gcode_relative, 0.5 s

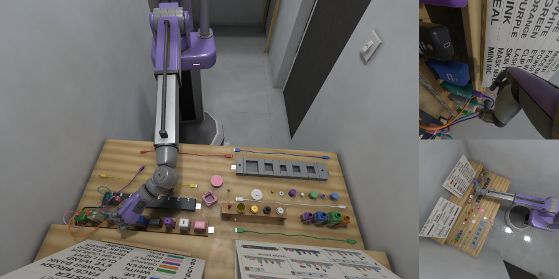R 870 -210 151, -18 -83 -52, 97 -24 4, 8, tips 17 28 104, 18 67 105, 6 35 84, -8 31 78, -18 32 70. Base. Camera 1076 106 891, -55 3 -83, 9 100 -2

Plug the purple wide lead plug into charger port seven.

G91 G1 X0.9 Y5.2 Z7.1 A0.0 B0.0 C0.0 S8.2
M100 (middle) 0.1 0.3 1.2
